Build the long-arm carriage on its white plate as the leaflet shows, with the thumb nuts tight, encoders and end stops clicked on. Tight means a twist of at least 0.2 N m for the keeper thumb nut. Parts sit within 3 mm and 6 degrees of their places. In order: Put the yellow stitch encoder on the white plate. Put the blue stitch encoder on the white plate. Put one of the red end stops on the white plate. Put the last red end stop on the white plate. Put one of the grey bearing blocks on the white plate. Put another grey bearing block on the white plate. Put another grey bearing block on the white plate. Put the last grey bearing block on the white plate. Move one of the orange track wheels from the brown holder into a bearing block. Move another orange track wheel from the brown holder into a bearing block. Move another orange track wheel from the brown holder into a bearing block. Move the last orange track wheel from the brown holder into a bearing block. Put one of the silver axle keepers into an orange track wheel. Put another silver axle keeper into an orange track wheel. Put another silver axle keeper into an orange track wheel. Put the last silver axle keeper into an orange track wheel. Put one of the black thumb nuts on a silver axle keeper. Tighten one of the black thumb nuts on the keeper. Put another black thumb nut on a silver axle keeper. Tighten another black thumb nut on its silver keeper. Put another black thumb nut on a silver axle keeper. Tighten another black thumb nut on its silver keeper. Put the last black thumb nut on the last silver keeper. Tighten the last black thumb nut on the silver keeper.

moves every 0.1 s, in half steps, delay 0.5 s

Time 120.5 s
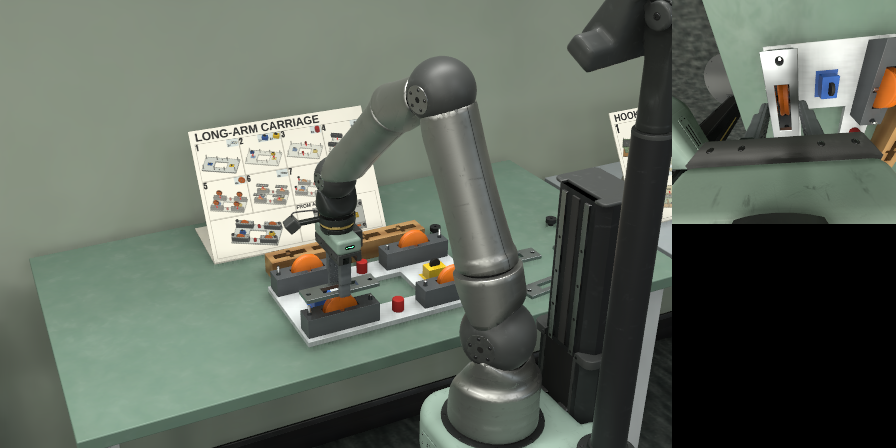C526 R496713613500600500459500591041e536596556

R501500503
hold
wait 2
R500506500
R500516500
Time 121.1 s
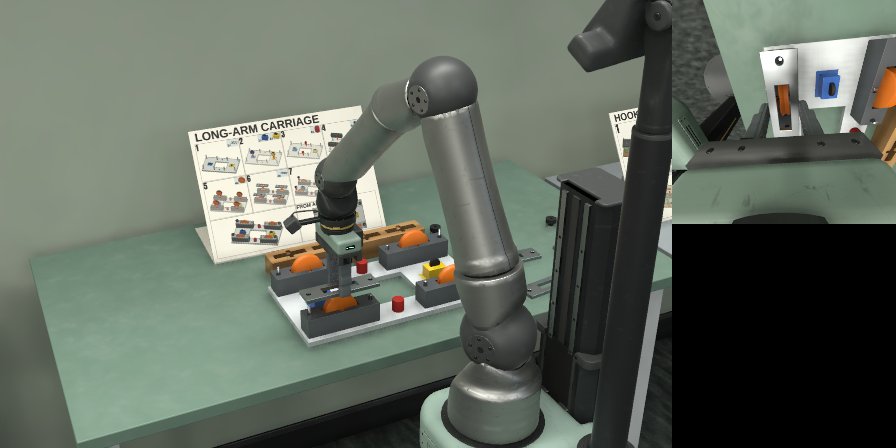C526 R496713613500600500459500591041e536596556

R500528500
R500534500
R500530500
R501522498
R500514500
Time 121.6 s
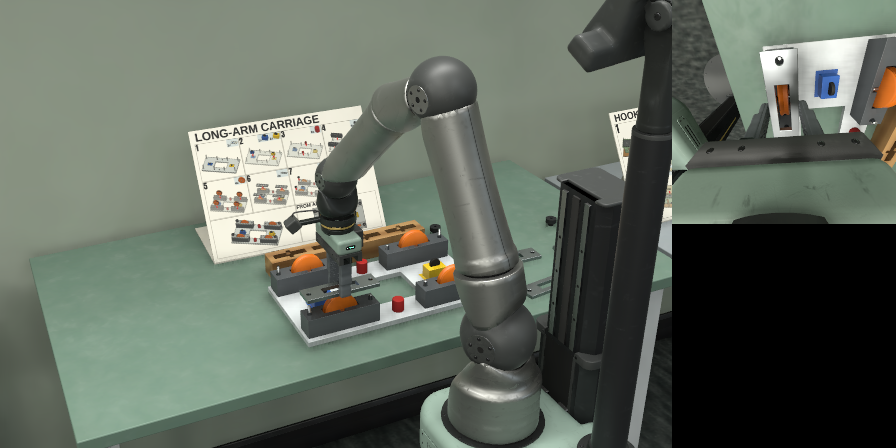C526 R496713614500600500459500591041e535597556

R500506500
R500502500
hold
hold
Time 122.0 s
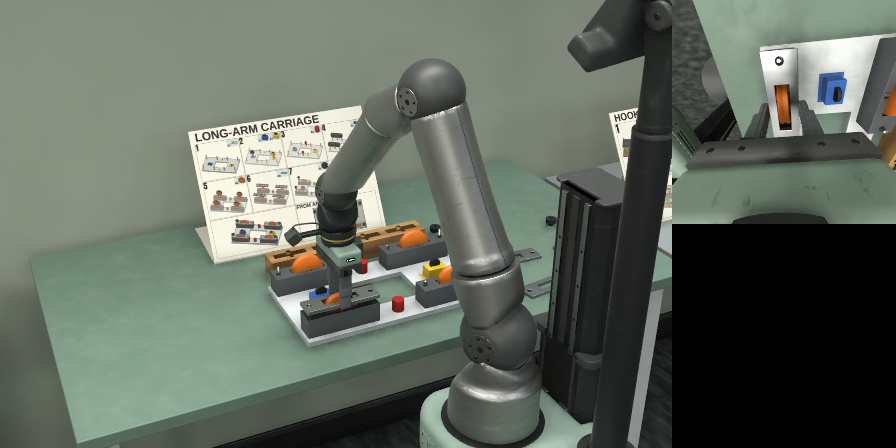C526 R496720614500600500459500591041e532598559

R500500500500500500515
hold
hold
hold
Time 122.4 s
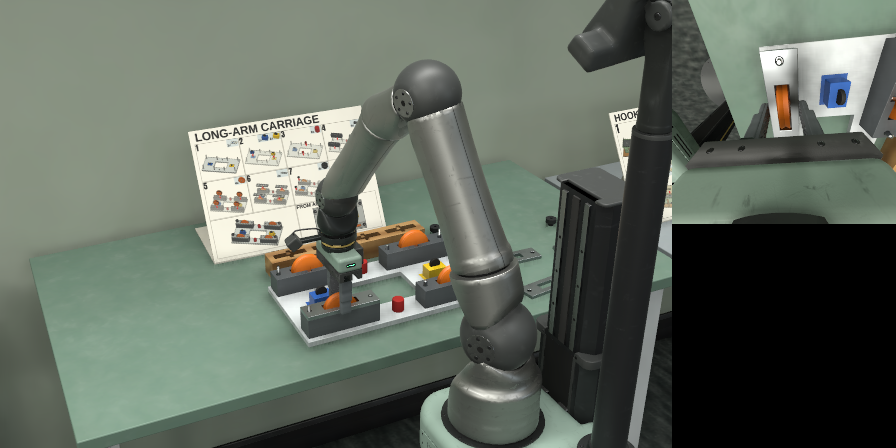C526 R496722614500600500459500591041e531599560

R506484502
R513454505
R536444512500498500500
R567458522
R587474530500498500504
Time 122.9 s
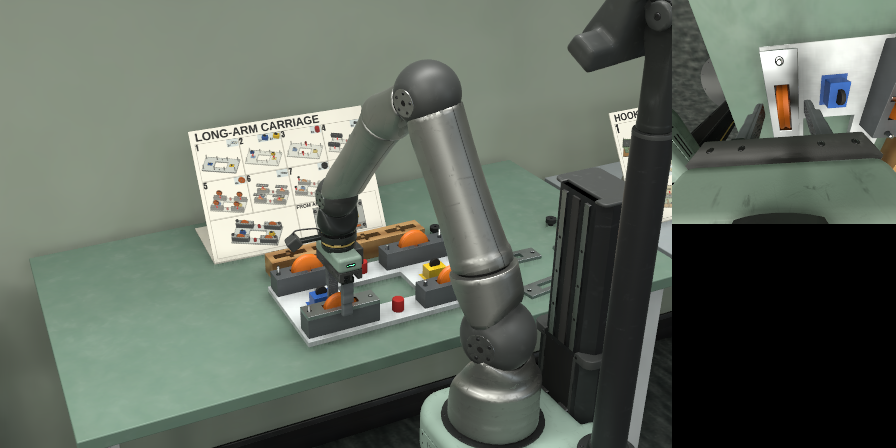C526 R496722613500600500459500591056e531599560

R594484533500496500500
R596490534
R597494532498498499500
R595496531500496500500
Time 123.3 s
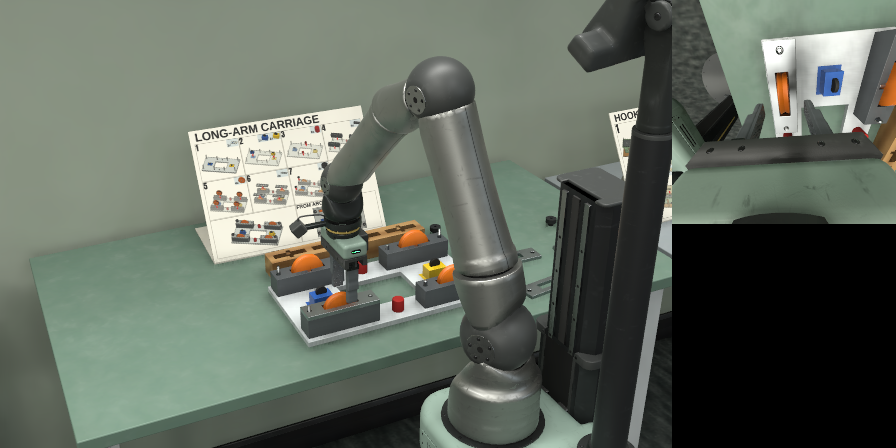C526 R500714615500600501459499591056e536596556

R594498533
R594502533501498498500
R596504534
R596506534501496498500
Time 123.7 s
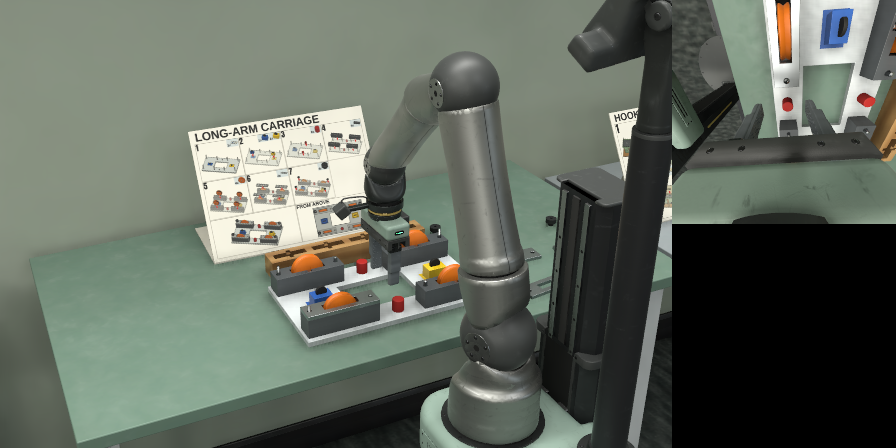C526 R521710622500600501457499590060e544595555

R594508533500496500500
R594510533e515514543
R594512533500498500500e520516547
R594512533501496498500e519518550
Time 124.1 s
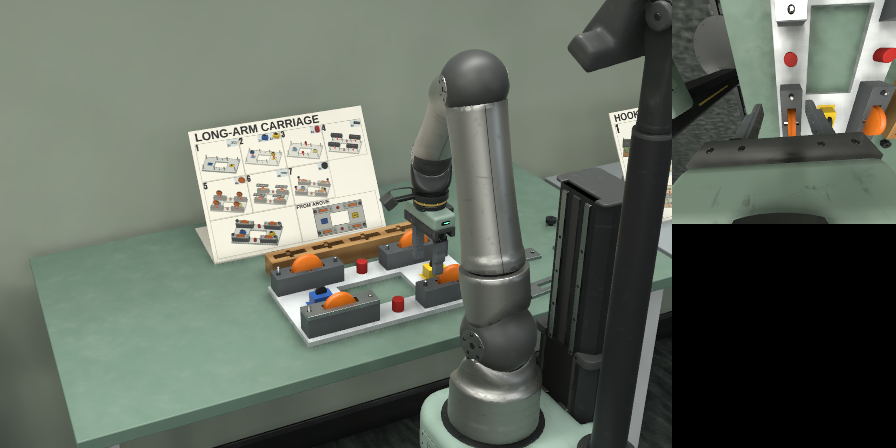C526 R542709630499600500455499589060e547595558

R594516533501496498500
R594520533
R594522533500498500500
R591528532500496500500
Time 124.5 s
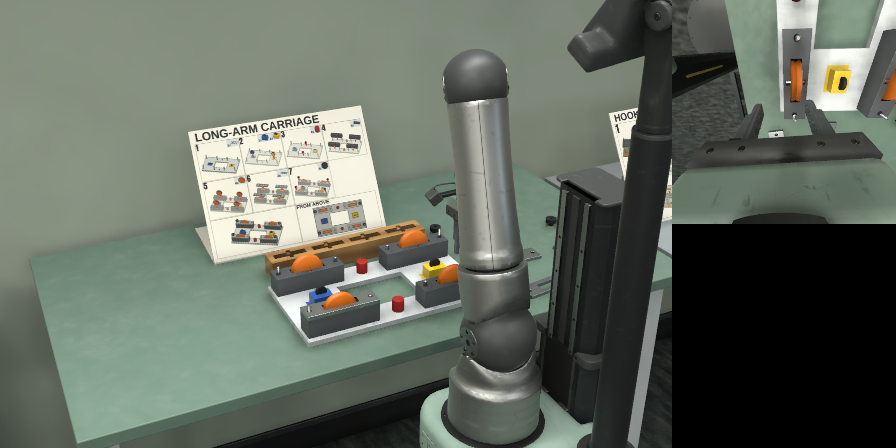C526 R564711637499600500453500588060e550597567

R587536530
R574542525501498498500
R553544519501498498500
R530534510
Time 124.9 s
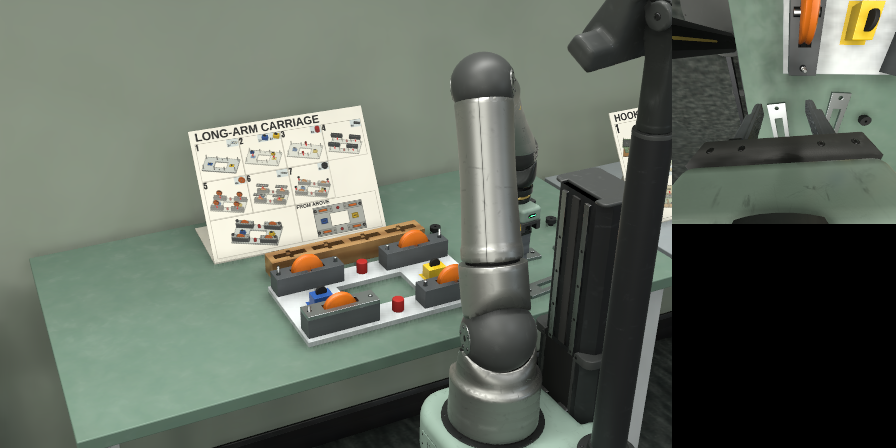C526 R585715645500600500451500587060e554602579

R511516504
hold
hold
hold
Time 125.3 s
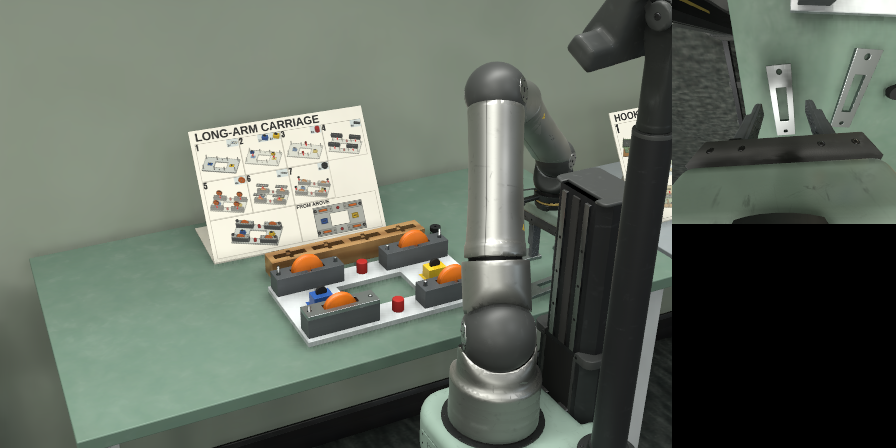C526 R604722651500600500449500586060e562610592

R500522500
R500542500
R500538500
R500524500
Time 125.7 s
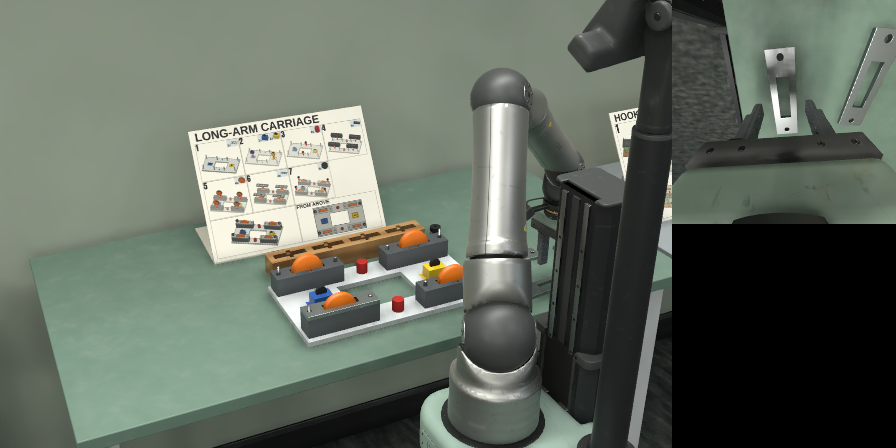C526 R608727653500600500448500586060e564613596

R500514500
R500510500
hold
hold
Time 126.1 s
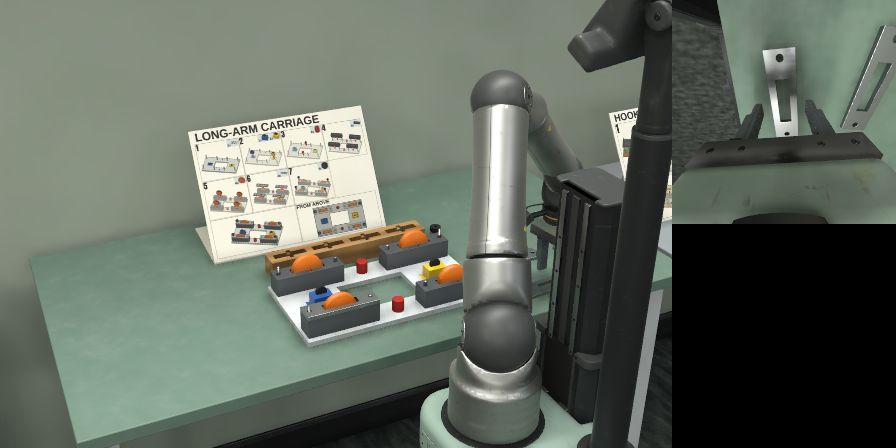C526 R608732653500600500448500586060e565615598

R498498499500500500460
R498500499500500500460
R500500500500500500460
hold
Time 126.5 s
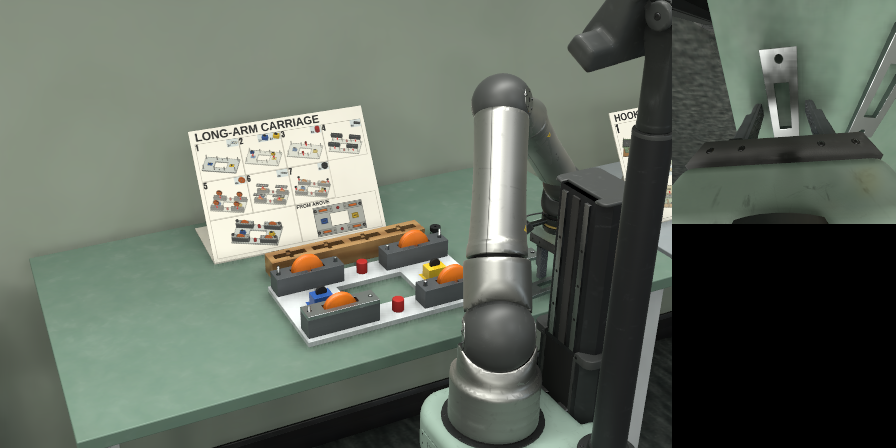C526 R608735653500600500448500586060e566617600

hold
hold
hold
hold
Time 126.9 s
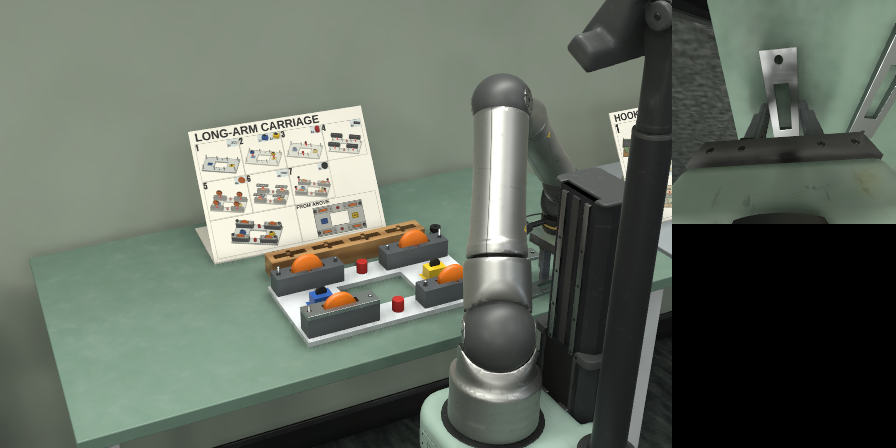C526 R608736653500600500448500586041e565617600

R494466498e500482478
R486432497500502500500
R470420490500504500500
R449426488500506500500
R433436484500506500500
R422450480
R416462479500504500500
